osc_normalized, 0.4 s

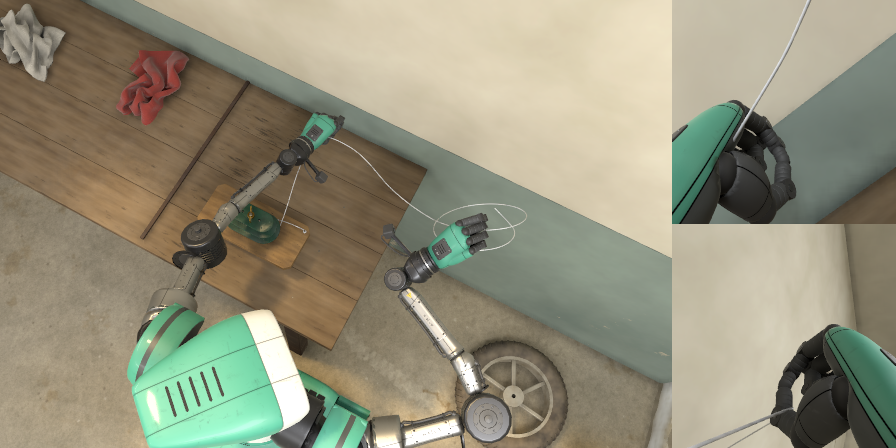R 576 -278 509, 80 -57 -18, 14 -11 98, 0, tips 17 40 106, 19 50 107, 6 45 63, -10 43 56, -22 42 51. L 821 186 117, 65 -15 -75, -73 16 -67, 0, tips 17 -43 107, 20 -51 108, 7 -45 63, -10 -43 56, -22 -42 51. Base. Camera -7 -182 1776, 32 13 -94, 46 -89 3

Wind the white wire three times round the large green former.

[0.000, 0.000, 0.000, 0.000, 0.000, 0.000, 1.00, 0.000, 0.000, 0.000, 0.000, 0.000, 0.000, 0.000, 0.000, 0.000, 0.000, 0.000, 0.000, 0.000, 0.000, 0.000, 0.000, 0.000, 0.000, 0.000, 0.000, 0.000, 1.00, 0.000, 0.000, 0.000, 0.000, 0.000, 0.000, 0.000, 0.000, 0.000, 0.000, 0.000, 0.000, 0.000, 0.000, 0.000, 0.000, 0.000, 0.000]
